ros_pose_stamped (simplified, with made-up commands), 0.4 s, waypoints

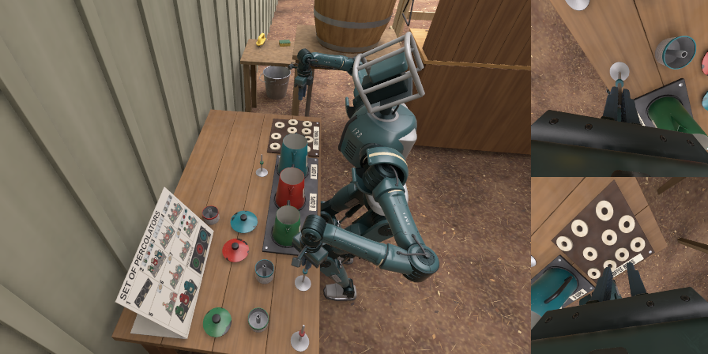R 329 -430 221, -1 0 -100, -39 -92 1, 26. L 271 475 138, 0 1 -100, 75 -67 0, 8. Base. Camera 347 1012 1103, 8 -69 -72, -99 -12 0
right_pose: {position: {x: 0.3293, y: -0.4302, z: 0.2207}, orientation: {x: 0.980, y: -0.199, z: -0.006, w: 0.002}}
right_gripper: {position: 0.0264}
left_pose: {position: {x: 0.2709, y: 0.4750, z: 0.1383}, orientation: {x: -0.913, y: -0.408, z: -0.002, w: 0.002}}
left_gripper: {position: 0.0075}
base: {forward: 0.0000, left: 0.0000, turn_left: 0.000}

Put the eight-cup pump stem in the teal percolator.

right_pose: {position: {x: 0.3293, y: -0.4301, z: 0.2207}, orientation: {x: 0.980, y: -0.199, z: -0.006, w: 0.002}}
left_pose: {position: {x: 0.2718, y: 0.4714, z: 0.1547}, orientation: {x: -0.913, y: -0.409, z: -0.003, w: 0.001}}
left_gripper: {position: 0.0004}
base: {forward: 0.0000, left: -0.0001, turn_left: 0.000}
